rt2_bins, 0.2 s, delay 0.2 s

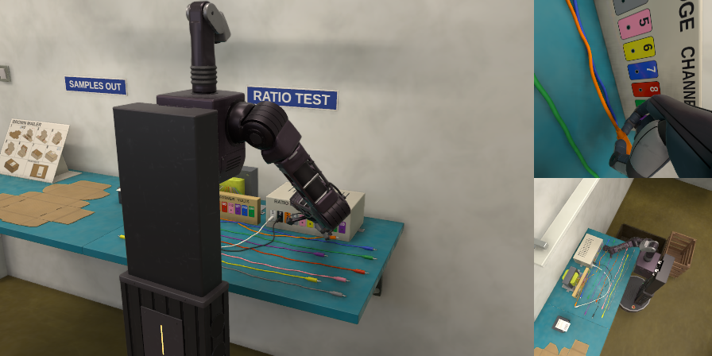R 500 -187 32, 1 -55 -83, 98 17 -10, 2, tips 15 30 89, 15 50 91, 6 38 53, -8 35 48, -18 34 43. Base. Camera -935 -717 724, 84 46 -30, 48 -88 0

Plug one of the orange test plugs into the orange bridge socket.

0 125 144 129 126 133 155 255 128 128 128 128 128 128 128 128 128 128 128 128 128 128 128 128 128 128
